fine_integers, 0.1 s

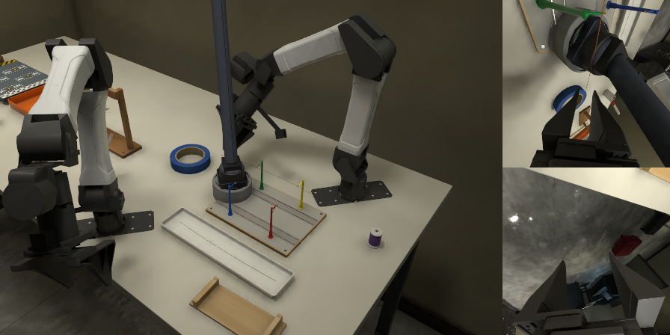R 318 -303 915, 51 6 -86, 33 91 25, 75. L -63 6 898, 16 -65 -74, 38 -65 66, 24. Camera 853 -125 1521, -79 16 -60, 20 98 0
31751,-30259,91540,5321,25647,2232,7500,-6302,569,89784,23401,5410,157,2400

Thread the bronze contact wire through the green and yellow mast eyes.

31759,-30250,91544,5316,25648,2232,7500,-8515,2126,91484,23380,5247,-106,5515
